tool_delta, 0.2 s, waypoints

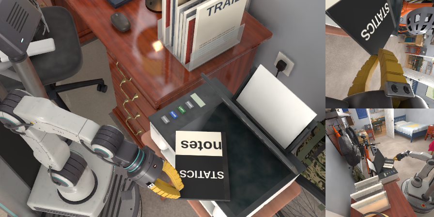R 44 912 315, 72 63 -29, 59 -77 -24, 1. Camera 998, 0 84 54, 100 0 0

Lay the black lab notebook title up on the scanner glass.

R501516519498500500501
